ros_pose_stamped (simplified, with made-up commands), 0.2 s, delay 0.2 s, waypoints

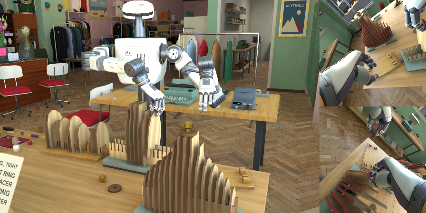R 521 233 281, -3 -10 -99, 5 99 -11, 2, tips 15 41 124, 22 59 126, 4 57 125, -10 40 67, -22 39 60. L 440 440 293, 0 0 -100, -98 -17 0, 23, tips 15 -28 124, 23 -66 126, 6 -66 125, -10 -40 66, -21 -39 59. Base. Camera 1703 600 637, -93 -27 -26, -28 96 -1
right_pose: {position: {x: 0.5213, y: 0.2333, z: 0.2809}, orientation: {x: -0.026, y: -0.998, z: 0.052, w: 0.016}}
right_gripper: {position: 0.0022}
right_thumb: {thumb_x: 0.0152, thumb_y: 0.0409, thumb_z: 0.1243}
right_index: {index_x: 0.0217, index_y: 0.0588, index_z: 0.1257}
right_middle: {middle_x: 0.0039, middle_y: 0.0573, middle_z: 0.1245}
right_ring: {ring_x: -0.0098, ring_y: 0.0402, ring_z: 0.0665}
right_little: {little_x: -0.0217, little_y: 0.0392, little_z: 0.0599}
left_pose: {position: {x: 0.4402, y: 0.4397, z: 0.2926}, orientation: {x: 0.766, y: -0.643, z: 0.000, w: 0.001}}
left_gripper: {position: 0.0227}
left_thumb: {thumb_x: 0.0148, thumb_y: -0.0280, thumb_z: 0.1245}
left_index: {index_x: 0.0234, index_y: -0.0656, index_z: 0.1257}
left_middle: {middle_x: 0.0061, middle_y: -0.0657, middle_z: 0.1251}
left_ring: {ring_x: -0.0100, ring_y: -0.0402, ring_z: 0.0659}
left_little: {little_x: -0.0213, little_y: -0.0393, little_z: 0.0591}
base: {forward: 0.0000, left: 0.0000, turn_left: 0.000}

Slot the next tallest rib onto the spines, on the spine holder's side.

right_pose: {position: {x: 0.5215, y: 0.2333, z: 0.2737}, orientation: {x: -0.022, y: -0.998, z: 0.052, w: 0.016}}
right_gripper: {position: 0.0000}
right_thumb: {thumb_x: 0.0146, thumb_y: 0.0481, thumb_z: 0.1219}
right_index: {index_x: 0.0215, index_y: 0.0559, index_z: 0.1242}
right_middle: {middle_x: 0.0041, middle_y: 0.0539, middle_z: 0.1231}
right_ring: {ring_x: -0.0098, ring_y: 0.0402, ring_z: 0.0666}
right_little: {little_x: -0.0213, little_y: 0.0395, little_z: 0.0582}
left_pose: {position: {x: 0.4406, y: 0.4387, z: 0.2923}, orientation: {x: 0.766, y: -0.643, z: 0.000, w: 0.001}}
left_gripper: {position: 0.0229}
left_thumb: {thumb_x: 0.0148, thumb_y: -0.0270, thumb_z: 0.1246}
left_index: {index_x: 0.0227, index_y: -0.0657, index_z: 0.1257}
left_middle: {middle_x: 0.0052, middle_y: -0.0655, middle_z: 0.1252}
left_ring: {ring_x: -0.0105, ring_y: -0.0398, ring_z: 0.0667}
left_little: {little_x: -0.0211, little_y: -0.0393, little_z: 0.0590}
base: {forward: 0.0000, left: -0.0004, turn_left: 0.000}
